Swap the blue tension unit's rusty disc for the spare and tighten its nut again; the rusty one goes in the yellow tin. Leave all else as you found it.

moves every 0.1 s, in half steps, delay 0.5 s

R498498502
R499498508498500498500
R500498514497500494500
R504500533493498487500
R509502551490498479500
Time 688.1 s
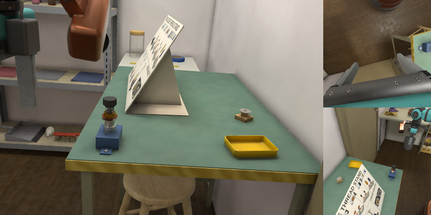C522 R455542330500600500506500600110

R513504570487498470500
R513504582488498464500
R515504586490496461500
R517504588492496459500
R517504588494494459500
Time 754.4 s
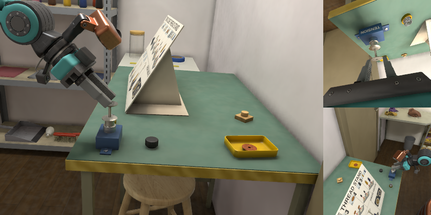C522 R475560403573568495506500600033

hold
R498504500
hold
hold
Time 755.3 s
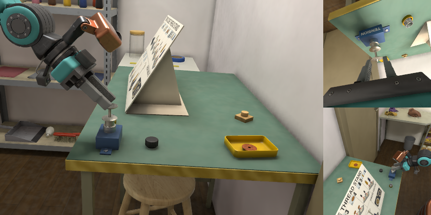C522 R475561403573568495507500600033

hold
R498498500
R498502502
hold
R498504500
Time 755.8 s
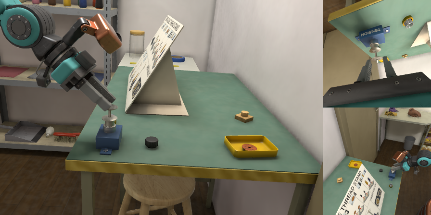C522 R475562402573568495507500600033

R498502500
R498502500
R498502500
R498502500
R498502500
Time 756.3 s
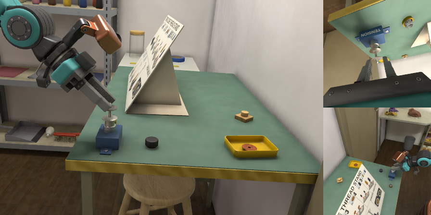C522 R475562403573568495507500600033

R500502500
R498502500500500502500
R498504500
R498502500
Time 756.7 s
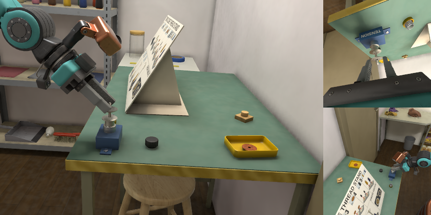C522 R475563403573568495507500600033

R498502500
R498502500
R498502500
R498504502
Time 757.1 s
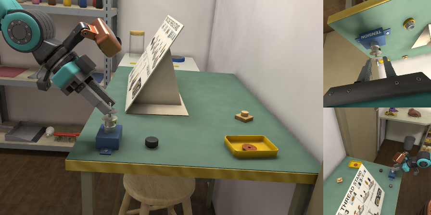C522 R475564403573569495507500600033

hold
R498504500
R498502500
R498504500
